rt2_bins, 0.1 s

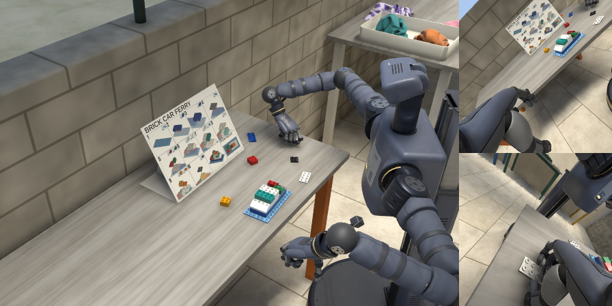R 369 -430 1, -2 1 -100, -75 66 2, 22, tips 16 21 106, 17 73 107, 6 44 75, -10 40 66, -22 39 60. L 357 419 162, 0 0 -100, -77 64 0, 77, tips 15 -1 124, 24 -93 125, 6 -92 125, -10 -41 66, -21 -40 60. Base. Camera 472 1349 1177, 7 -82 -57, -100 -9 0

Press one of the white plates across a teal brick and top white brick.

0 128 128 128 128 128 128 196 128 128 128 128 128 128 128 128 128 128 128 128 128 128 128 128 128 128 128 128 128 52 128 128 128 128 128 128 128 128 128 128 128 128 128 128 128 128 128 128
